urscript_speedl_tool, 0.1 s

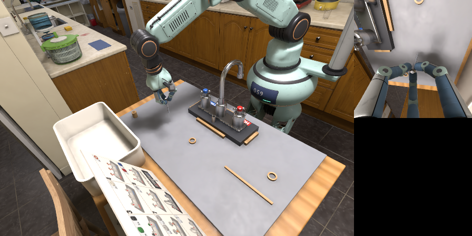R -100 459 643, 11 98 17, -99 12 -9, 9, tips 0 -12 146, 11 6 146, -12 7 146. Base. Camera 1472, -8 66 75, 99 12 0

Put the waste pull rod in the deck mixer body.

speedl(in_tool([0.047, -0.131, -0.003, 0.24, -0.07, 0.96]), a=5)
rq_move(255)
set_thumb([0.000, 0.000, 0.000])
set_index([0.000, 0.000, 0.000])
set_middle([0.000, 0.000, 0.000])
set_base([0.000, 0.000, 0.00])
